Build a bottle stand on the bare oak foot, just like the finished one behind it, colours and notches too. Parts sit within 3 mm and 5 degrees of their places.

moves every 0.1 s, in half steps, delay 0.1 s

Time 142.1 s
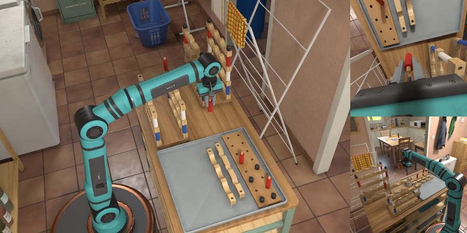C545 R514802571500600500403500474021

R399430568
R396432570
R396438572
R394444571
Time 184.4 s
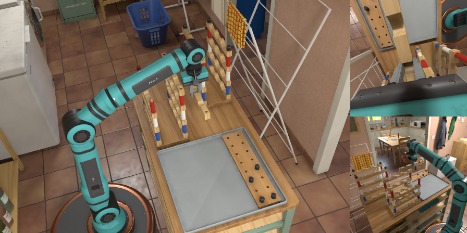C545 R499776561501600500404500473024

R403446575
R396462575
R392478574
R389488571
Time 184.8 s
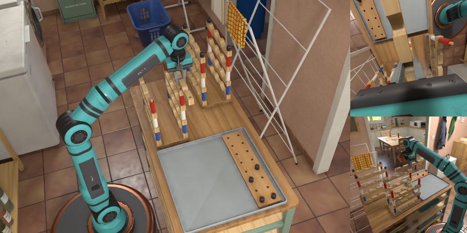C545 R479768576501600500404501473024

R384498567
R380506564
R378512560
R379518554
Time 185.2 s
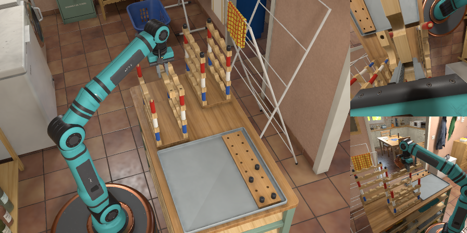C545 R462769586501600500404501473024

R388526546
R402532539
R430536526
R458536515
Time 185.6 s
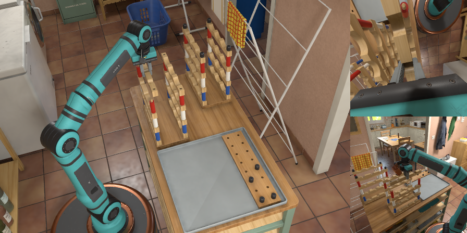C545 R445774593501600500404501473024

R480526505
hold
R496502499
hold
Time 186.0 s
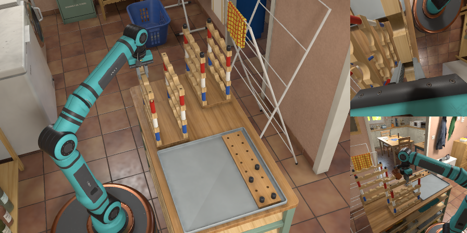C545 R442777594500600500404500473024

hold
hold
hold
R497498497
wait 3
R499506498
R499514498
